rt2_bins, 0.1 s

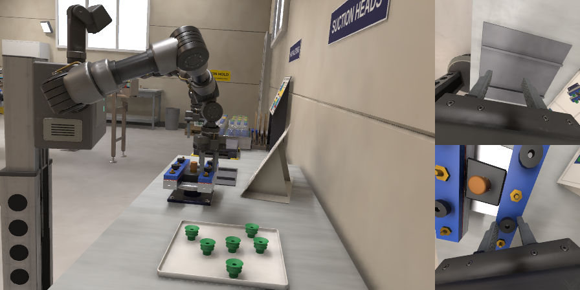R 526 -99 128, 0 0 -100, 97 26 0, 39. L 528 390 166, 0 0 -100, 97 -25 0, 61. Base. Camera 328 -1397 450, 17 97 -18, 98 -16 7

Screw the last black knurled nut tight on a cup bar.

0 128 128 128 128 128 158 166 128 128 128 128 128 128 114 128 128 128
